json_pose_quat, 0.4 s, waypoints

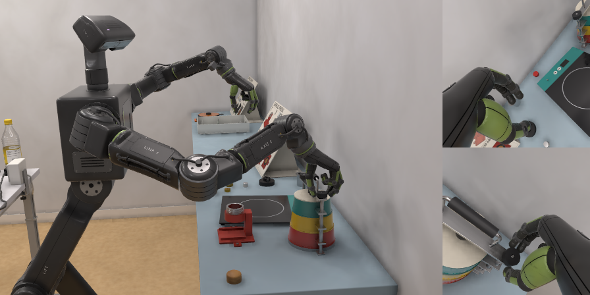R 654 -192 192, 0 -1 -100, 99 12 0, 31, tips 14 24 124, 24 69 125, 6 70 125, -10 39 65, -21 39 58. L 486 307 341, 0 1 -100, -94 34 0, 35, tips 15 -22 125, 24 -71 125, 6 -71 125, -10 -41 66, -21 -39 59. Base. Camera 310 -1429 664, 5 96 -26, 100 -6 -3
{"right": {"position": [0.654, -0.192, 0.192], "rotation": [0.002, 0.661, 0.750, -0.005], "gripper": 0.031, "thumb": [0.014, 0.024, 0.124], "index": [0.024, 0.069, 0.125], "middle": [0.006, 0.070, 0.125], "ring": [-0.010, 0.039, 0.065], "little": [-0.021, 0.039, 0.058]}, "left": {"position": [0.486, 0.307, 0.341], "rotation": [0.004, -0.575, 0.818, 0.004], "gripper": 0.035, "thumb": [0.015, -0.022, 0.125], "index": [0.024, -0.071, 0.125], "middle": [0.006, -0.071, 0.125], "ring": [-0.010, -0.041, 0.066], "little": [-0.021, -0.039, 0.059]}, "base": [0.000, 0.000, 0.000]}

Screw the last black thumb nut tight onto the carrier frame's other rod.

{"right": {"position": [0.655, -0.192, 0.193], "rotation": [0.000, 0.348, 0.938, 0.001], "gripper": 0.022, "thumb": [0.015, 0.029, 0.124], "index": [0.024, 0.066, 0.125], "middle": [0.006, 0.066, 0.125], "little": [-0.021, 0.039, 0.059]}, "left": {"position": [0.486, 0.308, 0.341], "rotation": [0.005, -0.577, 0.817, 0.005], "gripper": 0.034, "thumb": [0.015, -0.021, 0.125], "index": [0.024, -0.070, 0.125], "ring": [-0.010, -0.040, 0.066], "little": [-0.021, -0.039, 0.060]}}
